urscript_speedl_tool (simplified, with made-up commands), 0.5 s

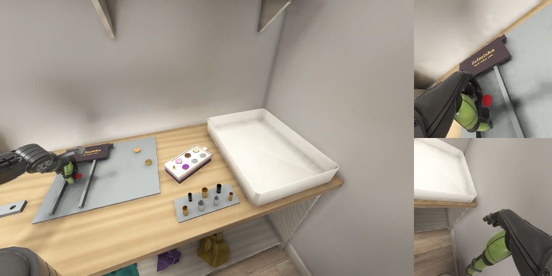R 418 301 126, 0 100 0, 39 0 92, 96, tips 15 -12 123, 21 106 124, 4 106 125, -13 107 122, -28 104 102. L -518 525 435, -1 100 0, 45 0 -89, 23, tips 16 -21 107, 17 -73 107, 6 -44 74, -10 -40 66, -21 -39 60. Base. Camera 544, 0 61 79, 100 0 0

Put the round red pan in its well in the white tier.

right: speedl(in_tool([0.000, 0.000, 0.000, 0.00, 0.00, 0.00]), a=5)
right: rq_move(0)
right: set_thumb([0.000, 0.000, 0.000])
right: set_index([0.000, 0.000, 0.000])
right: set_middle([0.000, 0.000, 0.000])
right: set_ring([0.000, 0.000, 0.000])
right: set_little([0.000, 0.000, 0.000])
left: speedl(in_tool([0.007, 0.001, 0.028, -0.02, 0.00, 0.01]), a=5)
left: rq_move(194)
left: set_thumb([0.000, 0.000, 0.000])
left: set_index([0.000, 0.000, 0.000])
left: set_middle([0.000, 0.000, 0.000])
left: set_ring([0.000, 0.000, 0.000])
left: set_little([0.000, 0.000, 0.000])
set_base([0.000, 0.000, 0.000])
